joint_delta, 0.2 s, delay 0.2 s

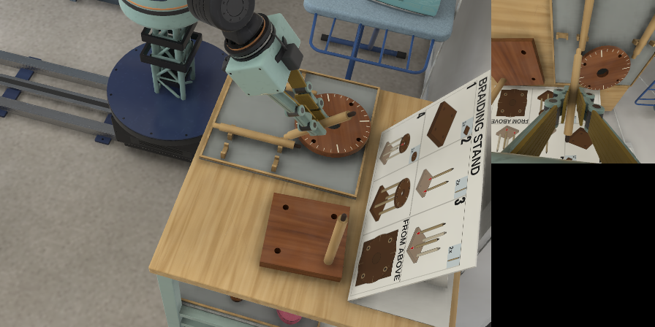R joints -33 39 115 72 33 -120, 573 561 158, -10 55 -83, -99 1 12, 16. Torso joints 156. Camera 1318 610 1092, -54 -14 -83, -29 96 3

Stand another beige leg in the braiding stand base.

R556558495759642207484
